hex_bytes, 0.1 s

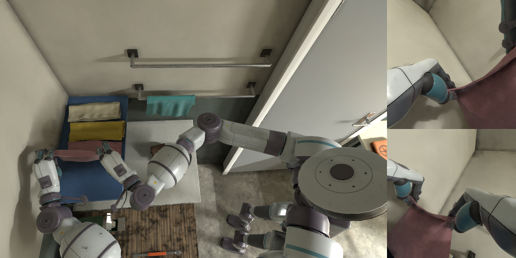R -289 864 368, -57 45 69, -28 -90 35, 0, tips 21 48 154, 30 65 155, 5 61 154. L -480 865 349, -36 46 81, 19 89 -42, 0, tips 21 -46 154, 31 -64 155, 6 -59 154. Base. Camera 2227, 7 87 48, 100 -8 0

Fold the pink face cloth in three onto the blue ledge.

800800800800800800FFF800800800800800800800800800800800800800800800FF4800800800800800800800800800800800800
